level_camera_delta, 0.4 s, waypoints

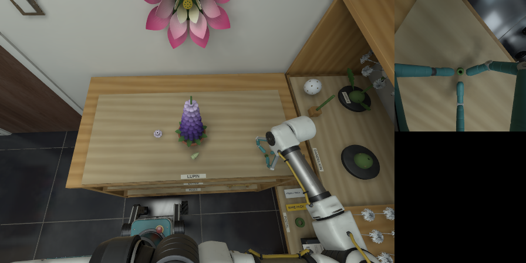R 335 819 242, 0 100 0, -95 0 -30, 26, tips 0 -20 167, 17 10 167, -16 9 168. Base. Camera 1587, 2 91 40, 100 -2 0

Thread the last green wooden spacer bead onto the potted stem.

R501520499500499500501t500500500i500500500m501500500 B500500500
